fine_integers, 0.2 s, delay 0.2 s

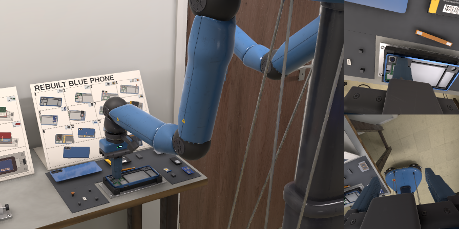R 632 -69 257, 0 0 -100, 0 -100 0, 94. L 417 354 40, 1 0 -100, 18 -98 0, 0. Base. Camera -828 669 764, 86 -35 -37, -36 -93 3
63152,-6920,25657,-31400,1,-33,9400,41661,35352,3981,-31271,-2758,-103,0,0,0,0

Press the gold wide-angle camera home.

63418,-6727,25549,-31417,0,6,9400,41439,35761,5002,-31349,-2765,-30,1800,38,13,-3
